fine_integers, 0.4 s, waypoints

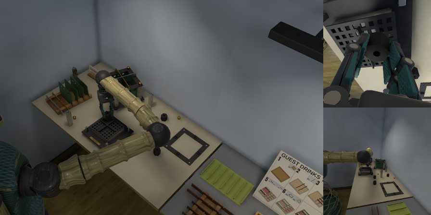R 627 -413 914, -20 -7 -98, 32 -95 0, 36. Base. Camera -675 -596 2332, 69 -7 -72, -2 -100 8
62714,-41294,91449,30462,5019,-3192,3550,0,0,0

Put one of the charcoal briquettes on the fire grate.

62725,-41438,91315,30483,4934,-3193,0,1,0,6
